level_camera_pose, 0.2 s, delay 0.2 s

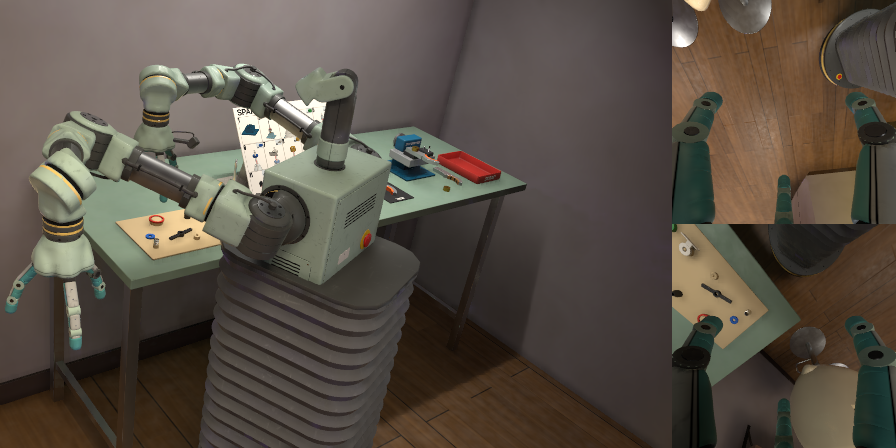R -314 746 1558, 0 100 0, -47 0 -88, 142, tips 0 -82 147, 71 41 147, -71 41 147. L -328 730 979, 0 100 0, 47 0 88, 142, tips 0 82 147, 71 -41 147, -71 -41 147. Base. Camera 987, 8 45 89, 98 -18 0
R422686640500600500453500412142t500500500i500500500m500500500 L418682495500600500547500588142t500500500i500500500m500500500 B500500500

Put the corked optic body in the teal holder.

R424687645500600500453500412127t500512500i490494500m510494500 L418683494
